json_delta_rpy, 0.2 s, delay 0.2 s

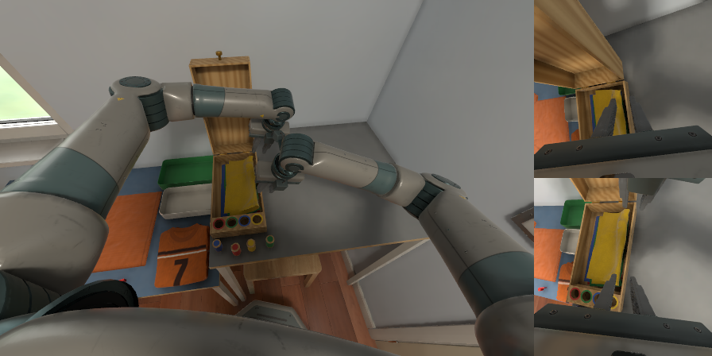R 510 85 120, 22 31 -92, 30 -92 -24, 31. L 690 143 120, 23 31 -92, 30 -92 -24, 30. Base. Head 10 52. Camera 131 13 676, 60 11 -79, 17 -98 0

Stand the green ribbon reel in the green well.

{"right": {"position": {"x": -1.8, "y": -0.6, "z": 0.1}, "rotation": {"roll": -0.2, "pitch": 0.0, "yaw": 0.8}}, "left": {"position": {"x": -1.4, "y": 3.1, "z": 2.0}, "rotation": {"roll": -0.3, "pitch": 0.0, "yaw": 0.3}}}
